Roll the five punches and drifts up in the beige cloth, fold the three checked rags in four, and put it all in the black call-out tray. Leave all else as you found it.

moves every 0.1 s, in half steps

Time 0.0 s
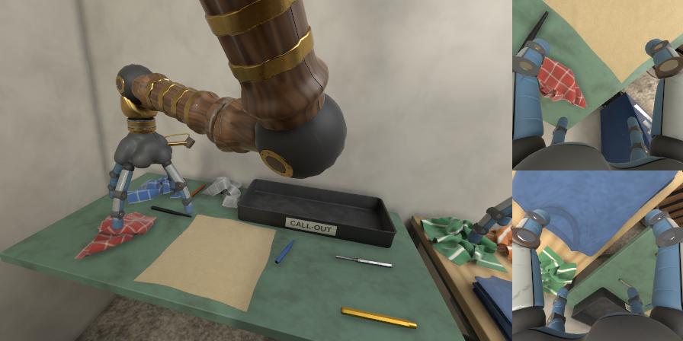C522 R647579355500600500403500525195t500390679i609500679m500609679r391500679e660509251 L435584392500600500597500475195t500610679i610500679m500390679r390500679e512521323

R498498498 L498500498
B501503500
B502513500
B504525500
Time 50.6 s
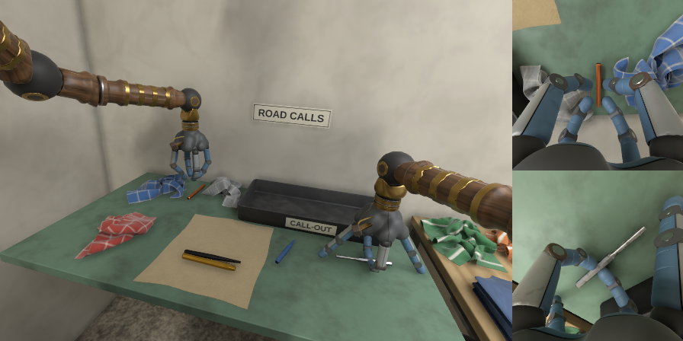C522 R584623389500600500517500599009t500486663i630500670m501514663r369500670e599537286 L441602476500600499412499452033t500527678i526500677m500474677r474500677e371513399

R498486498 L503524526
R498484500 L503524524t500501500
R498484500t500505497m499494496 L503528518
R498482498 L501532514
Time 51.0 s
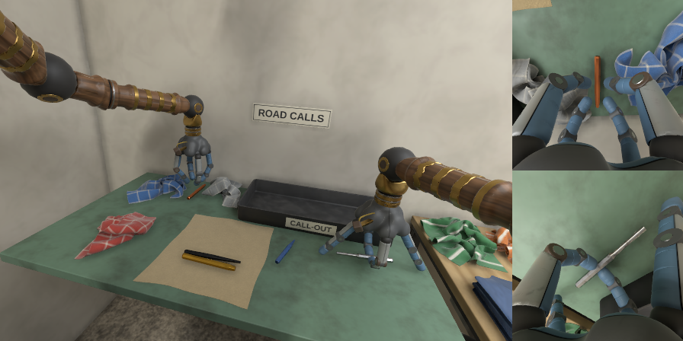C522 R584620389499600500517500599009t500486663i629500671m500514663r370500671e600536286 L442608481500600499412499452037t500529679i528500679m500472679r472500679e378514401

R500480498 L501534510
R500478498 L500534506
R498478498 L500536502
R498478498 L498534502
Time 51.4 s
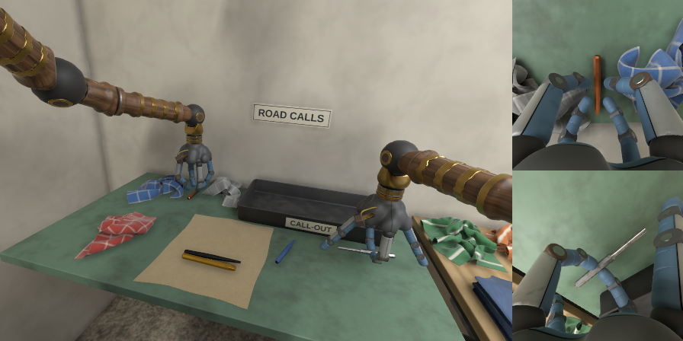C522 R584616389499600500517500599009t500486663i629500671m500514663r370500671e601535286 L442616483500600500412500452038t500529679i528500679m500472679r472500679e384516400

R498482498 L500528500
R498486498 L498520500
L498510498
hold
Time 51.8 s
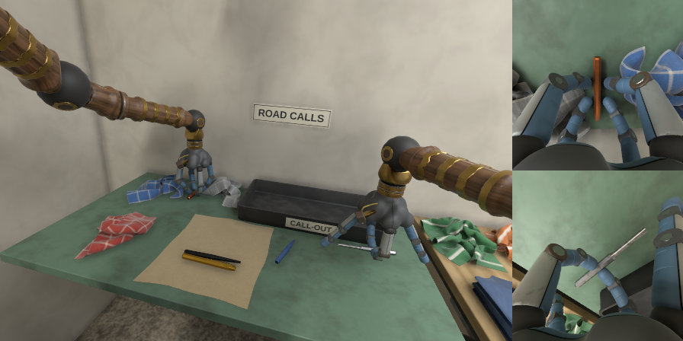C522 R584614389499600500517500599009t500486663i629500671m500514663r370500671e602535286 L443620483500600500412500452038t500529679i528500679m500472679r472500679e387518400

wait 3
L498500498
hold
L498502498
hold
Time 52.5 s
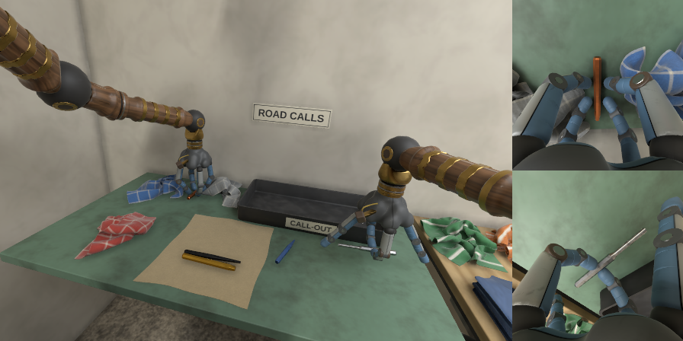C522 R584614389499600500517500599009t500486663i629500671m500514663r370500671e601535286 L443620483500600500412500452037t500529679i528500679m500472679r472500679e387518400

L498500498
Lr499500500
hold
Lm500499500
hold
Lt500498500i498500500m500502500r502500500
Lt500495500i495500500m500505500r505500500
hold
Lt500495500i495500500m500505500r505500500
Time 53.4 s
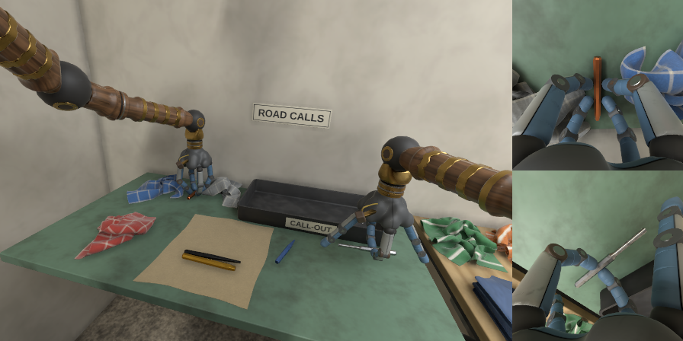C522 R584614389499600500517500599009t500486663i629500671m500514663r370500671e601535286 L443620483500600500412500452030t500525679i525500679m500475679r475500679e387518400

Lt500495500i495500500m500505500r505500500
Li495500500m500505500r505500500
Lt500495500i495500500m500505500r505500500
Lt500501500i499500500m500501500r503500500
L496500498t500495498i493500497m500507497r507500497
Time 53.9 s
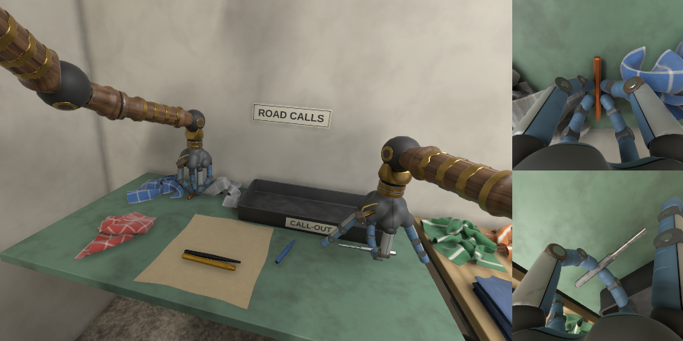C522 R584614389499600500517500599009t500486663i629500671m500514663r370500671e601535286 L443620483500600500412500452022t500520680i521500680m500479680r479501680e387518400

Lt500491495i487500493m500513493r513499493
Lt500488494i483500491m499517491r517499491
Lr514499492
Lt500493497i491503496m497508496r508498496
